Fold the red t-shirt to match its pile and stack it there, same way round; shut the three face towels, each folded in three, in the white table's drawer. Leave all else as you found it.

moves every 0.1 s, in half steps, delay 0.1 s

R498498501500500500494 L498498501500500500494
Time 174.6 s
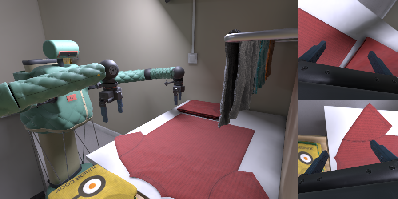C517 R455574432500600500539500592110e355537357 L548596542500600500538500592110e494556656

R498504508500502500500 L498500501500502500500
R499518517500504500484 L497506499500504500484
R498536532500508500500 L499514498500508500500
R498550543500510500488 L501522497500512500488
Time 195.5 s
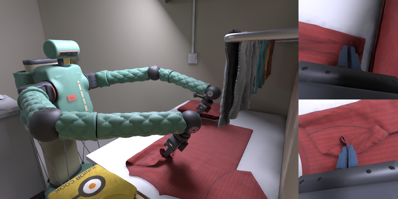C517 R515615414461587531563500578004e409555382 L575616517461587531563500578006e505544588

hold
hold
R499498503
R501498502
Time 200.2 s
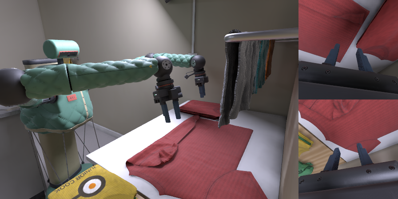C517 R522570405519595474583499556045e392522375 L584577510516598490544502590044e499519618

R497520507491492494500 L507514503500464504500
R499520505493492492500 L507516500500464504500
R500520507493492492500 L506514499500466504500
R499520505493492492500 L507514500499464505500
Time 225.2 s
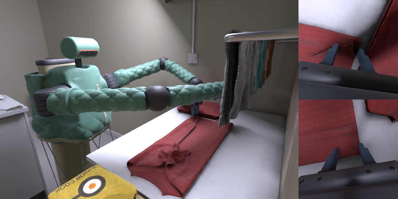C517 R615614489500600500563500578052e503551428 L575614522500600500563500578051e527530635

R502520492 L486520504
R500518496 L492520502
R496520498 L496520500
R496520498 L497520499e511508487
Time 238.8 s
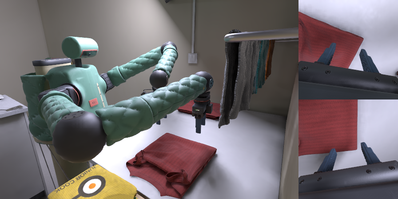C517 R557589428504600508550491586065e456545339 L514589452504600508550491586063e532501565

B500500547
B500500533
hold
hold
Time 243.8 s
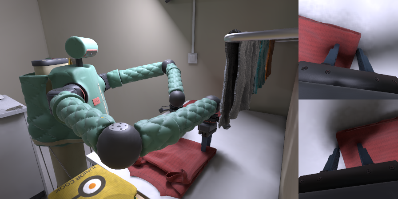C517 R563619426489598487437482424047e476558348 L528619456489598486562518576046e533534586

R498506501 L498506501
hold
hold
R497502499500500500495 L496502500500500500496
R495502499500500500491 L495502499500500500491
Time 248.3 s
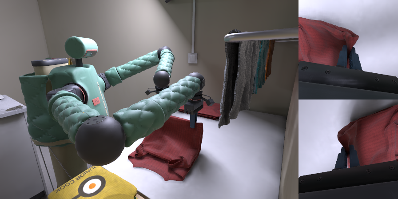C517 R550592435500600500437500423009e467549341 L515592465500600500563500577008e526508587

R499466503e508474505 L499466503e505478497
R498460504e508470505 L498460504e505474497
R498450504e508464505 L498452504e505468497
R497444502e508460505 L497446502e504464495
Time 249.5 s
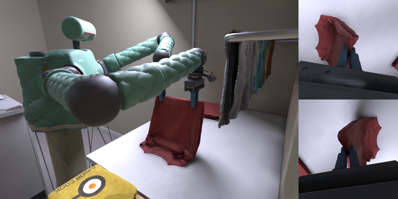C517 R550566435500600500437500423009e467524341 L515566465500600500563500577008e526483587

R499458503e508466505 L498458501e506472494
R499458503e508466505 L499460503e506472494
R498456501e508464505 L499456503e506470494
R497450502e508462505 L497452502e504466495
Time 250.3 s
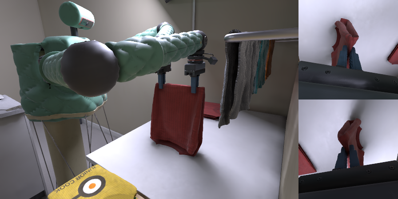C517 R550548435500600500437500423009e466507341 L515548465500600500563500577008e526466587

R499452503e508462505 L499454503e504466495
R497452502e508462505 L498454501e504468495
R497456502e508466505 L497456502e506472494
R497454502e508464505 L497454502e506470494
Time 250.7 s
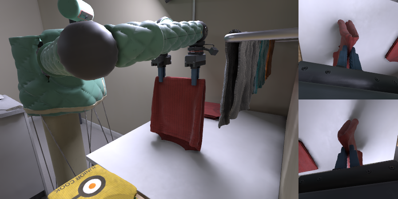C517 R550538435500600500437500423009e466496341 L515538464500600500563500577008e526455587

R498454504e509462506 L498454504e504466495
R498452504e509462506 L498454504e504468495
R498458504e509466506 L497458502e506472494
R499456503e509466506 L498456501e506470494
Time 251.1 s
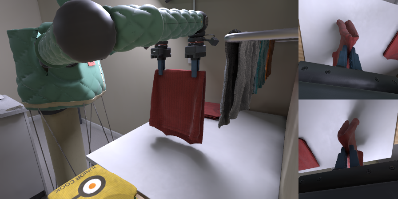C517 R550530435500600500437500423009e466487341 L515530465500600500563500577008e526446587

R499454503e508464505 L498454501e506468494
R497458502e508464505 L498460504e506470494
R497466502e508468505 L498468504e508474493
R498474504e508478505 L497474502e507484496
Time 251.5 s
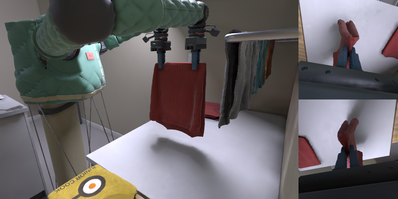C517 R550522435500600500437500423009e466481341 L515523465500600500563500577008e526440587

R498484504e509492506 L497484502e506498494
Le504508495
hold
hold
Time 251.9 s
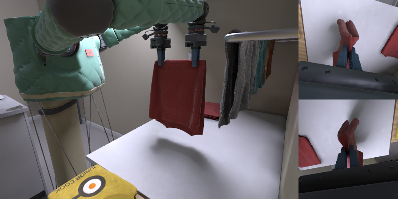C517 R550520435500600500437500423009e466477341 L515520464500600500563500577008e526436587

hold
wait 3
R499496503
hold
hold
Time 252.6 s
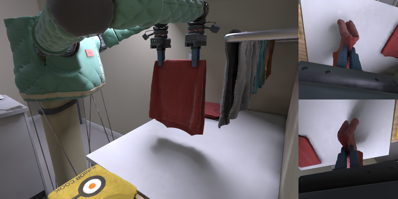C517 R550520435500600500437500423009e466477341 L515520464500600500563500577008e526436587

hold
hold
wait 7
R503496510500504500500 L509496515500504500500
R511496519502510499500 L520496530501510497500
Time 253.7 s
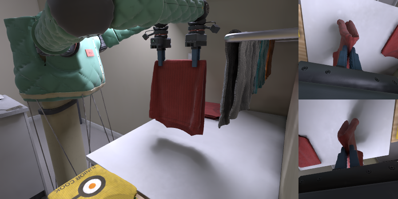C517 R550520435500600500437500423009e466477341 L515520465500600500564500577008e526436587

R520494530502516499500 L538496547501514497500
R526494536501520497500 L550496559501518497500
R529496541502520496500 L554496563502520496500e498520555
R529496541502522496500 L556496562502522496500e496516547
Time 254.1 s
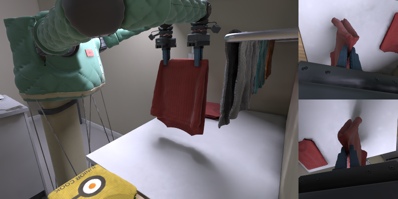C517 R555520440501600501428501431009e471477345 L524520474502600500572498569008e525438596

R529494536502522496500 L555496556503522498500e496516544
R529494536502522496500 L556496555502522496500
R528496539502522496500 L556496555502520496500
R531496540502522496500 L560494557502520496500
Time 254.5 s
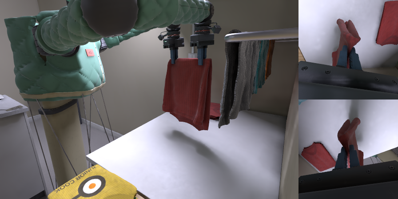C517 R561520448504600502418504443009e477477350 L536520486504600502582496557008e523440608

R531496540502520496500e539496537 L559496555502522496500
R531496540502522496500e540498539 L559496555502522496500e495520534
R531494540502522496500 L559496555502522496500e494516532
R531496540502522496500 L560494553502522496500
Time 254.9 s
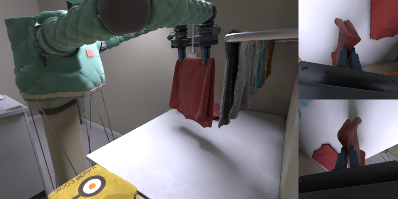C517 R569520457506600503409507458008e486476358 L550520499507600503590493542008e520443620

R533496539502522496500 L559496551504522495500
R533496539503522493500 L562496552503520493500
R534496540503522493500 L562496549505520492500
R534496540505520492500 L565496550506520494500e498512513
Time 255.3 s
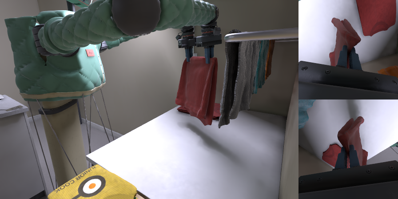C517 R575520464510599504405511471008e490476363 L561520508510599503595489529008e519446625

R535496539506520494500 L566496547506522494500e499510510
R536496537506522494500 L567496546505522492500e501516509
R536496537505522492500 L567498541505520492500e505520504
R536496537505522492500 L571498541505520492500e506518499
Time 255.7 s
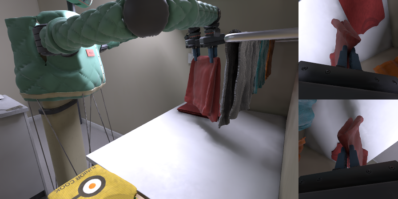C517 R583520472514599506402515486008e496476370 L576520518515599505598484514008e517447630

R536496537503520493500 L569496537505520492500e507516496
R536498537505520492500 L571496536505522492500e509518492
R538496536505522492500 L571496536506522494500e511520491
R538496536506522494500 L572496534506520494500e512520488
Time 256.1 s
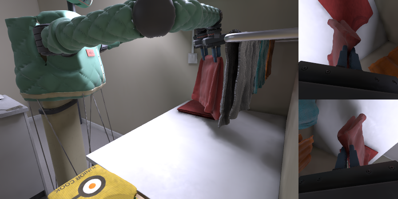C517 R593520481521598506402520504008e502476379 L593520528520598506598480496008e516449632

R537496534506520494500 L570496530505520492500e514522485
R538496536505520492500 L572496531505522492500e515520482
R539496533504522491500 L571496529504522491500e515520482
R540494535504524491500 L570496528504522491500e517522478
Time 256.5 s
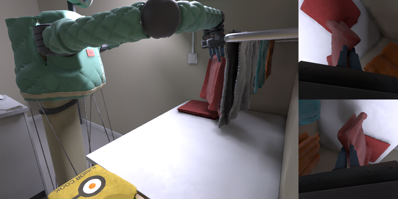C517 R600520488525597506404524517008e506477385 L607520534525597506596476483008e517451632

R541496533501524490500 L574496525503524489500e517524478
R541496533501524490500 L577496523503524489500
R543498532503524489500 L578496521503524489500
R544498530503524489500e529506564 L577498519503524489500
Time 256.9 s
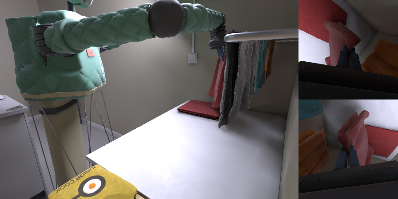C517 R611520497533594502411530535008e512476397 L625520540533595502589470465007e519455631

R544500530503524489500e530502568 L578498513503524489500
R543498528501524490500 L577498512501524490500
R542498524501526490500 L577498507501524490500
R543498521503526489500 L576498503502524487500e531534444
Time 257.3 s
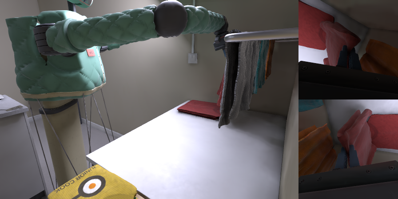C517 R619521502538592497420534549008e515475405 L640520543538593497581466451007e521458628

R543504516501524490500 L574502495500524488500e529536440
R543508509498522489500 L572506492498524489500e532546436
R536508506497518490500 L558512488499520491500e530550437
R527508502499514494500 L543510490499514491500e525544445
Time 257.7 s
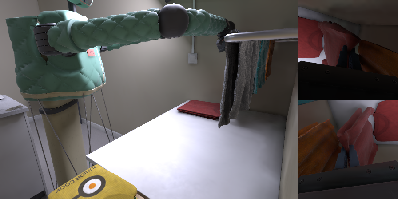C517 R629523506543590490431540561008e518475416 L656522543543590490569461439007e525463621

R511504498500508496500 L521502492e520534455
Le513522467
hold
hold
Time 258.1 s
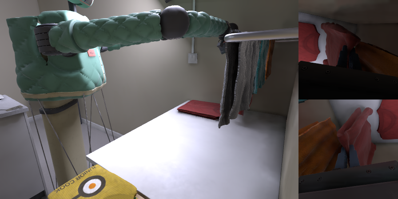C517 R632524506545589488435542564008e519476420 L661524542545589488565459436007e527466617

hold
hold
R498498497
R497498495 L498498497
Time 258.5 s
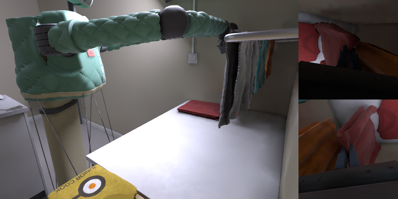C517 R632524506545589488435542564008e519476420 L661524542545589488565458436007e527466617

hold
L495494496
hold
hold
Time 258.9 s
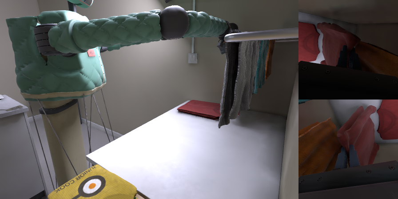C517 R632524506545589488435541564008e519476419 L661524542545589488565458436007e527466617

hold
R497510499 L496510500
R493524500 L494524501
R490540503 L490540503
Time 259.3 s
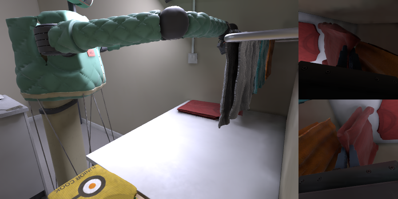C517 R632526506545589488435541564008e519476420 L660525542545589488565458436007e527467617

R485546507 L487548506e508538486
R479550512 L479550512499502498500e507534496
R474548518499502498500 L474546516498502497500
R467542522498502497500e507528524 L468540524
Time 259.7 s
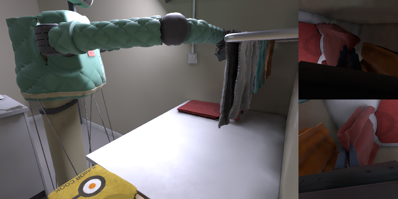C517 R629537508545589488435542564008e519481419 L658536544545588487564458436007e526470621

R464532526 L464534526498502497500
R459522529498500497500 L459524529497502495500
R454520532497502495500 L457522533
R453518535497502495500 L455516534498502497500
